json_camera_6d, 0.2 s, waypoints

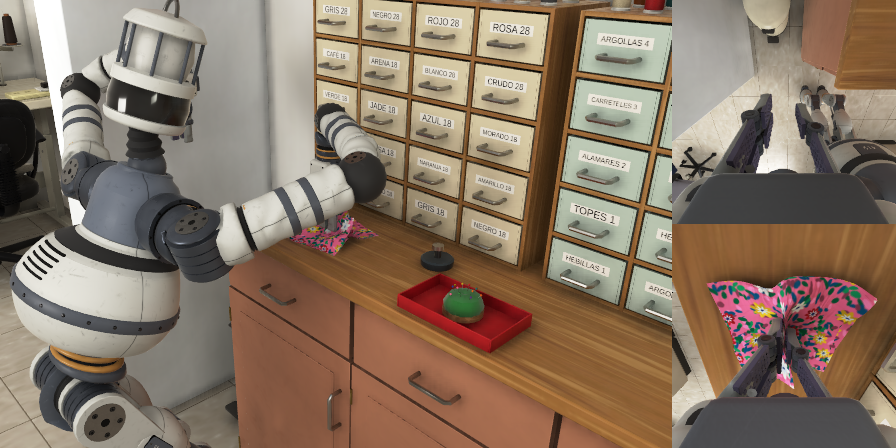R -12 -6 1440, -1 92 39, 69 -28 66, 2. L -373 -223 1587, 0 92 40, 68 30 -67, 30. Camera 1462, 0 -92 -40
{"right": {"position": [-0.012, -0.006, 1.440], "rotation": [-0.720, -0.276, 0.637, 0.694, -0.277, 0.664], "gripper": 0.002}, "left": {"position": [-0.373, -0.223, 1.587], "rotation": [0.735, -0.270, 0.622, 0.678, 0.297, -0.672], "gripper": 0.030}}

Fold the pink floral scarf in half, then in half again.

{"right": {"position": [-0.012, -0.014, 1.436], "rotation": [-0.719, -0.277, 0.637, 0.694, -0.276, 0.664], "gripper": 0.004}, "left": {"position": [-0.373, -0.223, 1.587], "rotation": [0.735, -0.270, 0.622, 0.678, 0.297, -0.672], "gripper": 0.030}}
